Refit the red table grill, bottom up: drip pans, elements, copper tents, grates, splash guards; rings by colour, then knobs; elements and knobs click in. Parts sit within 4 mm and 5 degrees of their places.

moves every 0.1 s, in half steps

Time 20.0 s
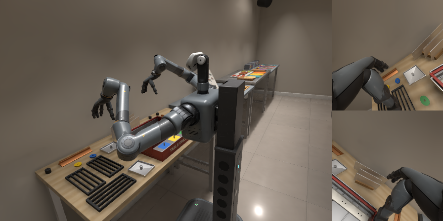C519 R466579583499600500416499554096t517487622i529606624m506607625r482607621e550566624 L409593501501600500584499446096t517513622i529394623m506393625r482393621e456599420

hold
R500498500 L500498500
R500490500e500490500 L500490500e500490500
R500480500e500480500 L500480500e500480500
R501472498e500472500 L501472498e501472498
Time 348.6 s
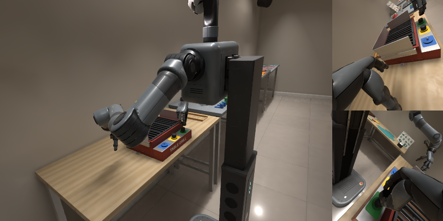C519 R525625544500600501454501411021t517525623i525563625m506563624r486543556e618565555 L430623475501600500498500400096t517513622i529395624m506393625r487460566e472557376

R434500418
R433500420i499492497e441550486
R434500421t502514496e437550481
R435500419e434546478
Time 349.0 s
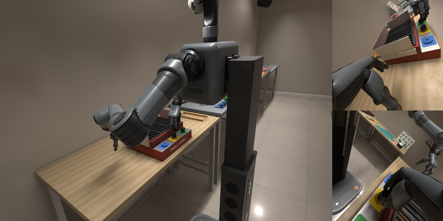C519 R509626524501600501455501411021t516525623i525562624m506563624r486543556e605575552 L430623475501600500498500400096t517513622i529395624m506393625r487460566e472557376

R434502421e430542477
R435502424e428536476
R441506431e434530475
R450512443e445522477
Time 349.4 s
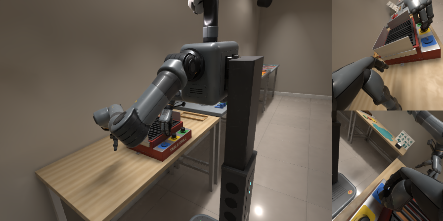C519 R496626508501600501455501411021t517525623i525562624m506563624r486543556e590583548 L430623475501600500498500400096t517513622i529395624m506393625r487460566e472557376

R466524462e463516480
R479530482
R490522493
R498508499t501509498i500494498m500496498
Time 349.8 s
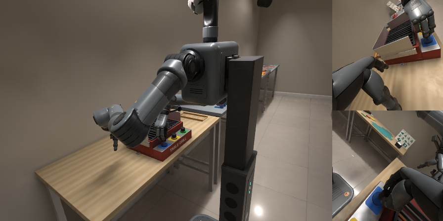C519 R490631503501600501455501411021t517525623i525562624m506563624r486543556e584585545 L430623474501600500498500400096t517513622i529395624m506393625r487460566e472557376

hold
hold
Rt501510498m500496499
hold
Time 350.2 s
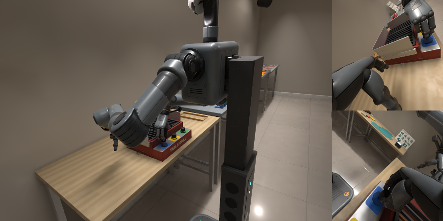C519 R490632503500600501455501411021t517525623i525562624m506563624r486543556e584585544 L430623475501600500498500400096t517513622i529395624m506393625r487460566e472557376

hold
hold
R500498500
hold
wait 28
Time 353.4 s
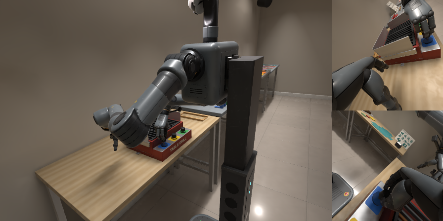C519 R490631503500600501455501411021t517525623i525562624m506563624r486543556e584585544 L430623475501600500498500400096t517513622i529395624m506393625r487460566e472557376

Ri500495499m500495498
hold
hold
hold
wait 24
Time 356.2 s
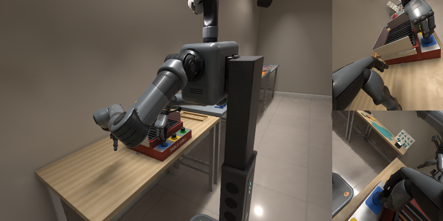C519 R490631503500600501455501411021t517525623i525563625m506563624r486543556e584585544 L430623475501600500498500400096t517513622i529395624m506393625r487460566e472557376

R502504501499498502500
R503508500
R503510500499500502500
R501508498
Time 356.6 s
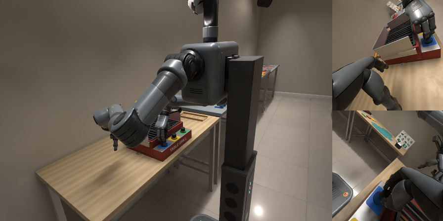C519 R490633503499600500456500410021t517525623i525563625m506563624r486543556e585585544 L430623475501600500498500400096t517513622i529395624m506393625r487460566e472557376

R500508500
R500510500
R500512500
R500510500
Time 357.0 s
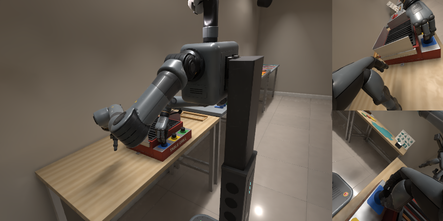C519 R490635503499600500455500410021t517525623i525563625m506563624r486543556e585585544 L430623475501600500498500400096t517513622i529395624m506393625r487460566e472557376

R500508500
R500508500
hold
hold
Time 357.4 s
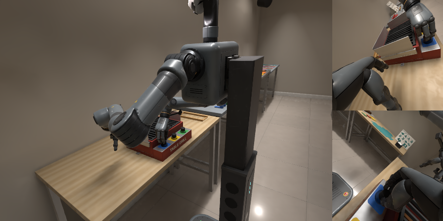C519 R490637503499600500456500410021t517525623i525563625m506563624r486543556e585586544 L430623475501600500498500400096t517513622i529395624m506393625r487460566e472557376

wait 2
Rt502520495i499490497m500491496r500499501
R500502500t504533487i499483493m500484492r500499502
R500510500t505540483i498479492m500481490r500500501
R501518498t505541482i498478491m500479490
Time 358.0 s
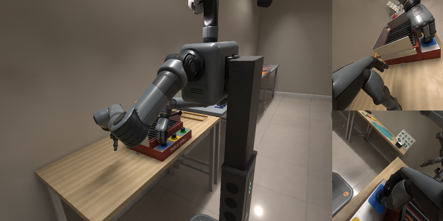C519 R490637503499600500456500410019t517526623i525562624m506562624r487542557e585586544 L431623475501600500498500400096t517513622i529395624m506393625r487460566e472557376

R500522500t505540482
R500528500t506545477i498476489m500478488r500500499
Rt508550472i498473488m500476487
R500526500t509554468i498471486m500474485
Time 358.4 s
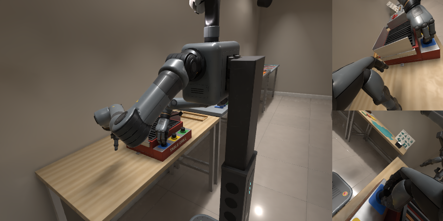C519 R490638502498600500455499411018t516526623i525561624m506561624r486543557e585586544 L431622474501600500498500400096t517513622i529395624m506393625r487460566e472557376

hold
hold
hold
R499512502
R499500502
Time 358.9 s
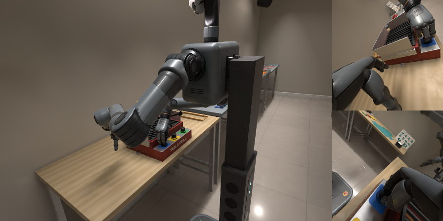C519 R491638502498600500455500411018t516527623i525561624m506562624r486543556e585586544 L431623474501600500498500400096t517513622i529395624m506393625r487460566e472557376

R499496502
R500494500
hold
R498494499
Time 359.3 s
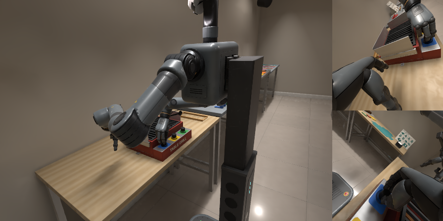C519 R491637503499600500455500410018t516527623i525561625m506562624r486543556e585586544 L430623475501600500498500400096t517513622i529395624m506393625r487460566e472557376

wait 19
Rt509552468i498470485m500473483
hold
hold
hold
hold
hold
hold
hold
hold
Rt509552469i498472486m500474484
R498498499t503528491i499486495m500486494
R498500499t500499500i500500501m500499500
Ri500501500m500501500
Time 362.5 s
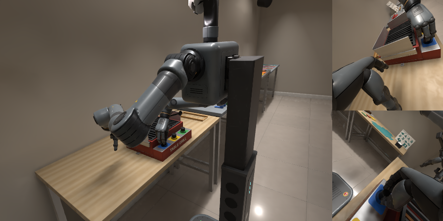C519 R490637502499600500455499410021t516524624i525562625m506562625r486543556e585585544 L431623475501600500498500400096t517513622i529395624m506393625r487460566e472557376

R500498500t500499500i500502500m500502500
R502482501t500500499i500502499m500502499
R502460504t500500499m500502499
R508442513500502500500t500496500i501507500m500507500r500499503e510494507
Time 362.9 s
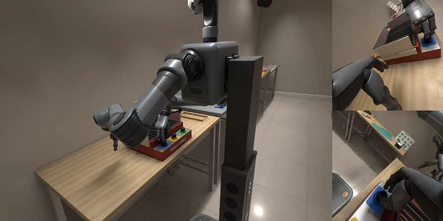C519 R490632503499600500455499411025t516524623i525564624m506565624r486543556e585585545 L430623475501600500498500400096t517513622i529395624m506393625r487460566e472557376

R518434526500506500500t500492500i501512500m500512500r500499505
R534442548501512498500t500488500i502516500m500516500r500499505
R546456569501518498500t501485500i502517500m500518500r500499506
R552468581500522500500t500483500i502518500m500518500r500499505
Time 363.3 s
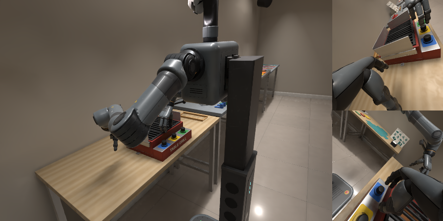C519 R498620514499600500446500416058t517510623i527583625m506584624r487541563e594581548 L430623474501600500498500400096t517513622i529395624m506393625r487460566e472557376

R556476586498522499500t500482500i502518500m500518500r500499504e580470507
R556480586498522499500t500483499i502517499m500518500
R556480586501522498500t501486498i501513498m500514500r500500501
R556480586501522498500i501508499
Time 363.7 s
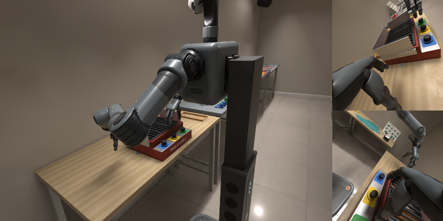C519 R510615533499600500433499426096t517490622i529604624m506605625r487540566e611574549 L430623475501600500498500400096t517513622i529395624m506393625r487460566e472557376

R556480586501522498500e564462491
R556480586501522498500e556466485
R556480586501522498500t500499500e552468484
R556480586500522500500e545468483
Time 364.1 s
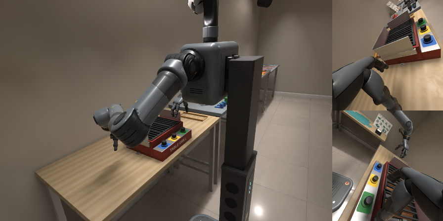C519 R522611552499600500422499438096t517487621i529606623m506607624r487540566e624566547 L431623475501600500498500400096t517513622i529395624m506393625r487460566e472557376

R556480586501522498500e539474481
R556480586501522498500
R556482586500524497500
R554490588500524497500
